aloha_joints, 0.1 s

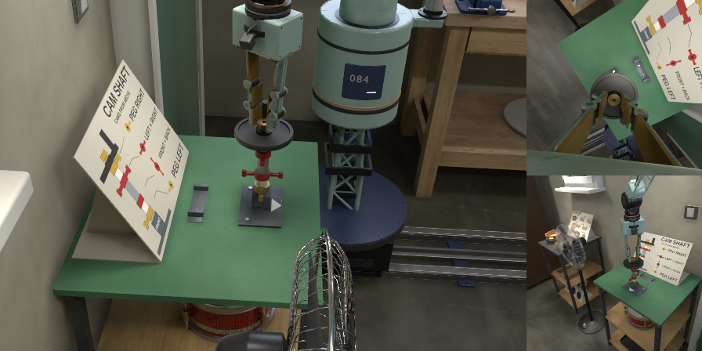R joints 23 34 101 0 45 15, 736 -295 251, 0 0 -100, -61 -79 0, 36. Torso joints 153. Camera 1955 -280 979, -81 -1 -59, -3 100 3
[0.397, 0.598, 1.766, 0.003, 0.778, 0.261, 0.20, 0.153]

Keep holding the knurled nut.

[0.397, 0.598, 1.765, 0.002, 0.779, -0.088, 0.25, 0.153]
